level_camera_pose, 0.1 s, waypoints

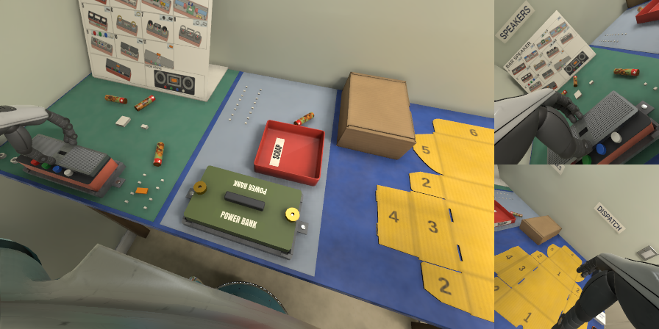R 493 159 -17, 0 100 0, 31 0 95, 96, tips 15 -12 123, 21 106 124, 4 106 125. L -408 355 275, 0 100 0, -26 0 -97, 40, tips 13 -17 124, 23 -70 124, 6 -74 124. Base. Head 18 57. Camera 425, 0 84 55, 100 0 0
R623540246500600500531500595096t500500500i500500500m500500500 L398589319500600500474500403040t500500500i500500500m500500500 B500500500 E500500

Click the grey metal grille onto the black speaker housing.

R623539246500600500531500595096 L398589319500600500474500403026t503484497i500502500m500505499 E498499
